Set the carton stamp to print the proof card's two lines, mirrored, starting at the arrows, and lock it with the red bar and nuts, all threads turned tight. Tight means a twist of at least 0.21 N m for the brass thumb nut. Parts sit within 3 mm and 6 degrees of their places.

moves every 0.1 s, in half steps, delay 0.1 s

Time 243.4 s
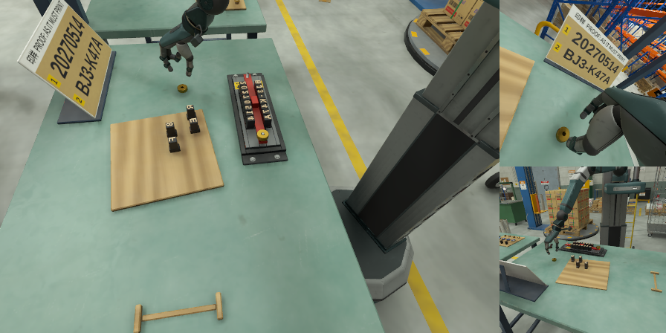C553 R453621425500600500405500531026t515519624i515575625m507544574e537503401

R500522500
R502522499
R500520500
R500518500
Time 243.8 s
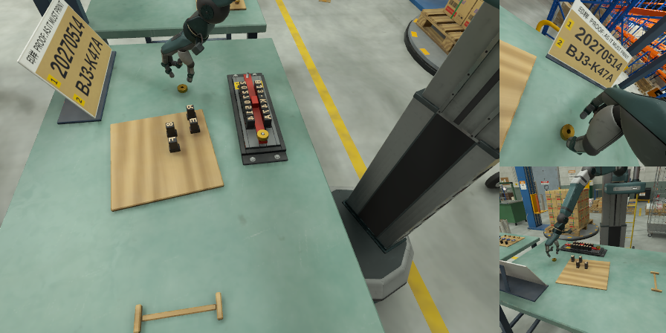C553 R453626425500600500405500531026t515519624i515575625m507544574e538508401

R500510500
hold
R500500500
hold
R500502500
R499518498
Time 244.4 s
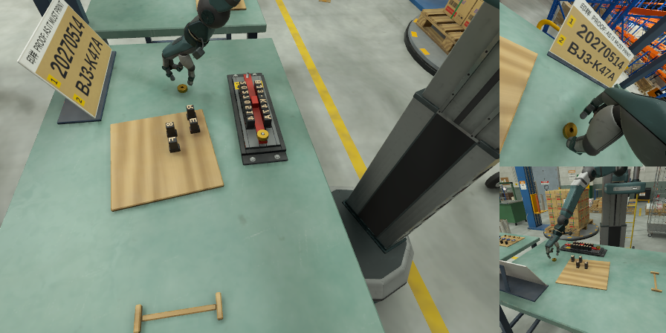C553 R453628425500600500405500531026t515519624i515575625m507544574e538510401

R501534497
R501534497
R500524500t500506500i500496500
R500514500
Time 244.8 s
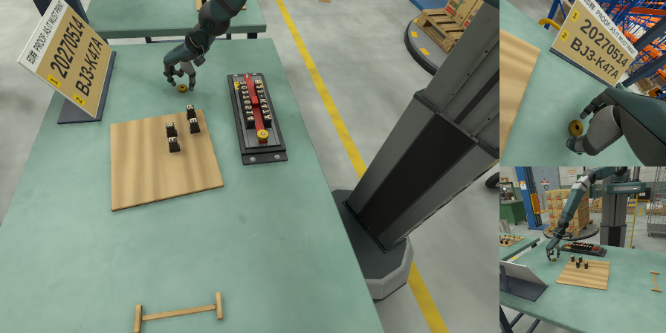C553 R453634425501600500405500531026t515519625i515575625m507544574e539517401

R500508500i500496500
Rt500505500i500496500
Ri500496500
Rt500505500i500496500
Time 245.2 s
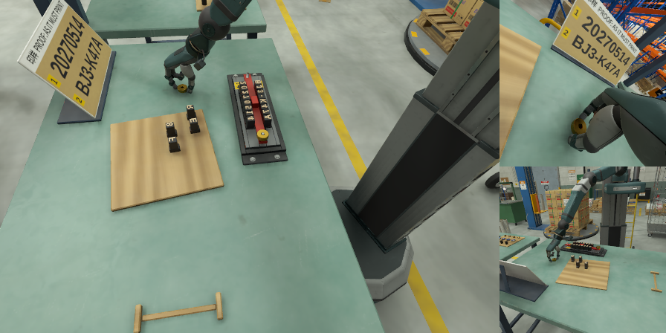C553 R453635425500600500405500531018t515524625i515571625m507544574e539519401

Rt500505500i500496500
Rt500505500i500501500
Rt500504499i500497500
Rt500507498i501493499m500500498
Rt501510497i502488497m500500497
